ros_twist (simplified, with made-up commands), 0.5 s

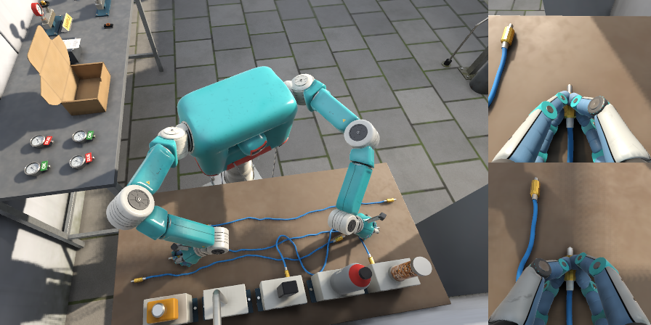R 360 -430 20, -26 -71 -66, -51 68 -53, 7, tips 0 -4 122, 6 0 123, 0 16 122, -15 0 122. L 607 253 21, 26 71 -65, 82 19 54, 8, tips 0 5 124, 6 0 127, 0 -17 122, -17 0 123. Base. Camera 646 -306 1036, -44 23 -87, 47 88 0

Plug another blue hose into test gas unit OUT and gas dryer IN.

right_twist: {linear: {x: 0.000, y: 0.000, z: 0.000}, angular: {x: 0.00, y: 0.00, z: 0.00}}
right_gripper: {position: 0.000}
right_thumb: {thumb_x: 0.000, thumb_y: 0.000, thumb_z: 0.000}
right_index: {index_x: 0.000, index_y: 0.000, index_z: 0.000}
right_middle: {middle_x: 0.000, middle_y: 0.000, middle_z: 0.000}
right_ring: {ring_x: 0.000, ring_y: 0.000, ring_z: 0.000}
left_twist: {linear: {x: 0.000, y: 0.000, z: 0.000}, angular: {x: 0.00, y: 0.00, z: 0.00}}
left_gripper: {position: 0.000}
left_thumb: {thumb_x: 0.000, thumb_y: -0.012, thumb_z: -0.006}
left_index: {index_x: -0.017, index_y: 0.000, index_z: -0.011}
left_middle: {middle_x: 0.000, middle_y: 0.017, middle_z: -0.007}
left_ring: {ring_x: 0.017, ring_y: 0.000, ring_z: -0.009}
cmd_vel: {linear: {x: 0.000, y: 0.000}, angular: {z: 0.000}}
